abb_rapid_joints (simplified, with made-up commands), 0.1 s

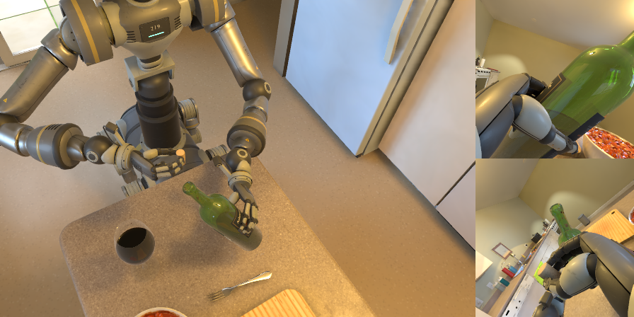R joints 40 63 -40 124 -134 9 -68, 547 -111 284, 13 99 1, 99 -13 -1, 15, tips 11 27 104, 19 54 105, 6 55 105, -8 36 47, -18 35 43. L joints 50 15 -50 82 -35 -20 129, 724 -55 177, 52 -81 -27, -80 -35 -49, 66, tips 12 2 105, 17 -78 107, 2 -75 107, -11 -76 103, -23 -75 92. Torso joints 260. Camera 1110 -290 1080, -50 31 -81, 49 87 3
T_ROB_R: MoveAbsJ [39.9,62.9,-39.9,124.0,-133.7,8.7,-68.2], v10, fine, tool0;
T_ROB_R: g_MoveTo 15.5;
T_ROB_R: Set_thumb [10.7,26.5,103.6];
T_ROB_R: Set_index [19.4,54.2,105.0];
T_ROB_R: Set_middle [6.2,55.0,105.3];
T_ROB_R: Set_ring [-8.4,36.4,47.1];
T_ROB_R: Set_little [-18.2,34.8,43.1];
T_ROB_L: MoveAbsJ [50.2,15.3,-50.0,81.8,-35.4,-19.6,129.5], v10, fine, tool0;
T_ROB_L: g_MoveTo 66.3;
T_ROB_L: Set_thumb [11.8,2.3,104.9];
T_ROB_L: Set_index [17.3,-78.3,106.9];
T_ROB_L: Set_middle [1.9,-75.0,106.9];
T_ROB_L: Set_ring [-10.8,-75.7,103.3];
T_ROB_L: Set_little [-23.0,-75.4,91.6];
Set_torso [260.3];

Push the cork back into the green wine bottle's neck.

T_ROB_R: MoveAbsJ [49.6,59.1,-42.1,123.2,-131.5,16.0,-66.4], v400, fine, tool0;
T_ROB_R: g_MoveTo 0.1;
T_ROB_R: Set_thumb [12.9,41.0,99.0];
T_ROB_R: Set_index [18.4,46.8,102.9];
T_ROB_R: Set_middle [5.6,47.2,102.3];
T_ROB_R: Set_ring [-8.6,35.8,46.7];
T_ROB_R: Set_little [-17.7,34.1,43.8];
T_ROB_L: MoveAbsJ [45.4,17.2,-46.3,85.3,-34.0,-18.6,134.3], v200, fine, tool0;
T_ROB_L: g_MoveTo 51.3;
T_ROB_L: Set_thumb [12.9,-47.6,99.0];
T_ROB_L: Set_index [17.1,-59.9,107.9];
T_ROB_L: Set_middle [3.0,-56.9,103.7];
T_ROB_L: Set_ring [-9.8,-67.6,103.2];
T_ROB_L: Set_little [-23.1,-72.3,92.7];
